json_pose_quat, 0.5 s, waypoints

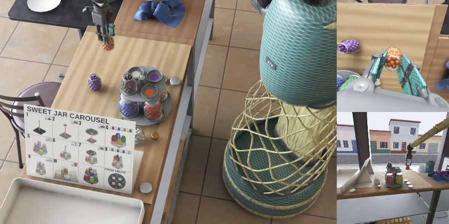R 648 -573 964, 2 0 -100, -84 -54 -1, 38. Base. Camera 1120 879 2388, -28 -53 -80, -87 50 -3
{"arm": {"position": [0.648, -0.573, 0.964], "rotation": [0.005, -0.878, 0.478, -0.006], "gripper": 0.038}, "base": [0.000, 0.000, 0.000]}

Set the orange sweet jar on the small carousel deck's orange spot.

{"arm": {"position": [0.619, -0.409, 1.063], "rotation": [0.003, -0.878, 0.478, -0.002], "gripper": 0.023}}
